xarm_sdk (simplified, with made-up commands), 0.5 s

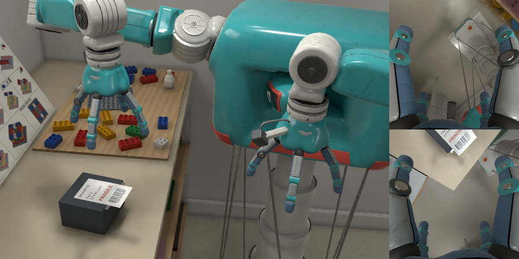R 321 -361 1108, 0 0 -100, 0 100 0, 126, tips 0 -73 123, 72 0 123, 0 72 123, -72 0 123. L 356 -6 1089, 0 0 -100, 0 -100 0, 126, tips 0 73 123, 73 0 123, 0 -73 123, -73 0 123. Base. Camera 987 -21 1541, -83 -21 -51, -27 96 4
right.set_servo_cartesian([320.7, -361.3, 1108.4, -180.0, -0.2, -180.0])
right.set_gripper_position(850)
right.move_thumb(0.0, -72.6, 123.2)
right.move_index(72.4, 0.0, 123.3)
right.move_middle(0.0, 72.4, 123.3)
right.move_ring(-72.4, 0.0, 123.3)
left.set_servo_cartesian([356.5, -6.0, 1088.8, -180.0, 0.2, 0.0])
left.set_gripper_position(850)
left.move_thumb(0.0, 72.7, 123.1)
left.move_index(72.8, 0.0, 123.1)
left.move_middle(0.0, -72.8, 123.1)
left.move_ring(-72.8, 0.0, 123.1)
base.move(0.0, 0.0, 0.0)

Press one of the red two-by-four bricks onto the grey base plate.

right.set_servo_cartesian([319.3, -361.2, 1109.5, -180.0, -0.1, -180.0])
left.set_servo_cartesian([354.8, -6.1, 1089.4, -180.0, 0.0, 0.0])
base.move(-124.5, 0.0, 0.0)
